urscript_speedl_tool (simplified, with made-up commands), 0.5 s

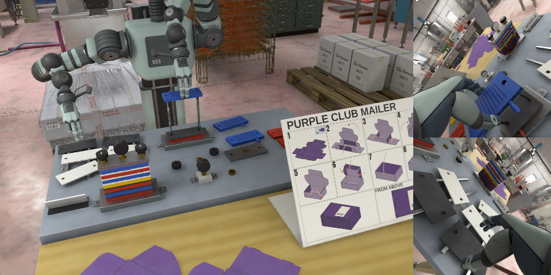R -489 588 1096, 1 100 0, 35 0 -93, 69, tips 12 -2 104, 20 80 105, 5 80 105, -8 34 55. L -104 453 1121, 0 100 1, -26 0 96, 52, tips 13 -6 104, 20 -71 105, 5 -71 105, -8 -36 48. Base. Camera 648, -2 49 87, 100 4 0

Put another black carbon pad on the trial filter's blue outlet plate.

right: speedl(in_tool([0.004, 0.002, 0.055, 0.01, -0.01, 0.01]), a=5)
right: rq_move(36)
right: set_thumb([0.000, 0.000, 0.000])
right: set_index([0.000, 0.000, 0.000])
right: set_middle([0.000, 0.000, 0.000])
right: set_ring([0.000, 0.000, 0.000])
left: speedl(in_tool([-0.003, -0.004, 0.012, 0.00, 0.02, 0.00]), a=5)
left: rq_move(136)
left: set_thumb([0.000, 0.000, 0.000])
left: set_index([0.000, 0.000, 0.000])
left: set_middle([0.000, 0.000, 0.000])
left: set_ring([0.000, 0.000, 0.000])
set_base([0.000, 0.000, 0.000])
